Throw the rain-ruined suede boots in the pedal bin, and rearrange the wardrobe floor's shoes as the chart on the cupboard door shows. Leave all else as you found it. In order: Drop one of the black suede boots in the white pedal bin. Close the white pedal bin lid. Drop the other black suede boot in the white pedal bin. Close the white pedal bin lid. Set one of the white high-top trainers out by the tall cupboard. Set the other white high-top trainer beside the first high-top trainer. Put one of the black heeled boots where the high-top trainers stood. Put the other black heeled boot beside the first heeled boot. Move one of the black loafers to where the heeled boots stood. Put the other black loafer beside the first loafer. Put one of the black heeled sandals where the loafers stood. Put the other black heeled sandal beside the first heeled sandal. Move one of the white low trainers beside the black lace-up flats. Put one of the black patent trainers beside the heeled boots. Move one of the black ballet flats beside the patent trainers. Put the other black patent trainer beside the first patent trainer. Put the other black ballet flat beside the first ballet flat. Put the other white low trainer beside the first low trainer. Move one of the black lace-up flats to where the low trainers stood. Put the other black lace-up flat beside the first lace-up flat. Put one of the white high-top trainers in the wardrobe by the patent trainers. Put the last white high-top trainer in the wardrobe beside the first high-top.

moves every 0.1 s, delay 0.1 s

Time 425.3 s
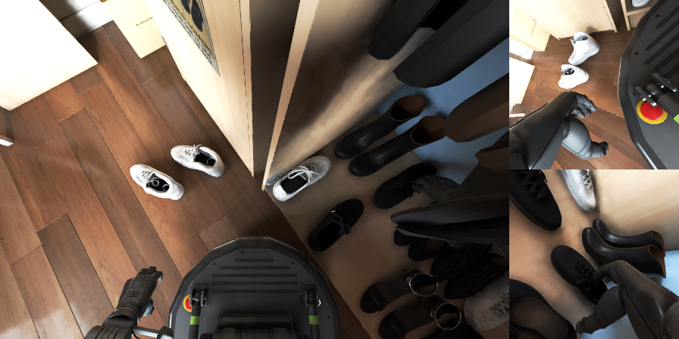C577 R647682269540592504440523577092t515493624i521600626m504600625r487601622l472600605e620586193 L429674199488594467499467406063t515492624i521414625m504414625r487414622l473412610e428568134 E500546

R498499499499503502500t500504501i500499500m500498500r500498500
R497500497498506503500t500510501i500493500m500492500r500493500l500496502
R496501496497509504500t500513500i500490499m500488500r500489500l500493503
R495501495496511505500i500491500m500488500r500489500l500492503
R494501495495513507500t500508500i500491500m500495500r500490500l500492503
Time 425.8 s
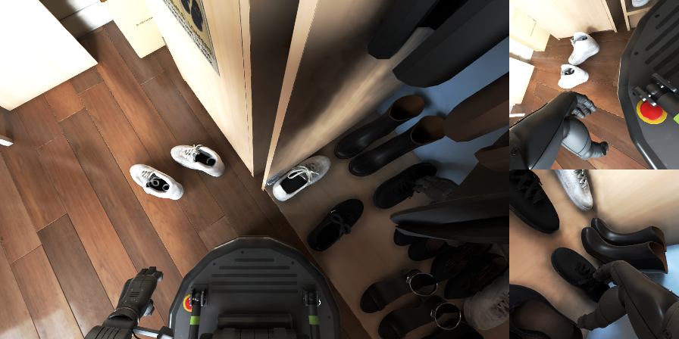C577 R646683268536593498446523581076t515502625i521593626m504593625r487594622l473597606e620586193 L429674198488594467499467406063t515492624i521414625m504414625r487414622l473412610e428568134 E500546

R493501494495515507500i500496500m500495500r500496500l500493502
R493501493495516507500t500503500r500497500
R494501493494516507500i500501500m500499500
R495501494494517506500t500512499i500495500m500497500
R494501494494518506500t500502500i500499500m500499500
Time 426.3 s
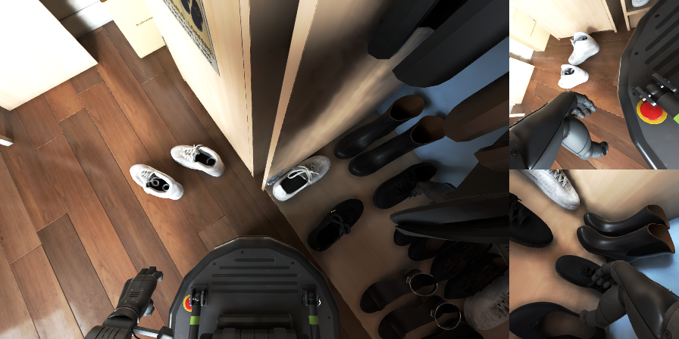C577 R642684264521596481466525591060t515510625i521586626m504585625r487585622l473587609e621586193 L429674198488594467499467406063t515492624i521414625m504414625r487414622l473412610e428568134 E500546

R494500494495518505500t500510499i500494499m500496499
R496500495495517505500t500493500i500501500m500501500
R497500495495517504500m500501500
R497500496495518504500
R496500496495518503500
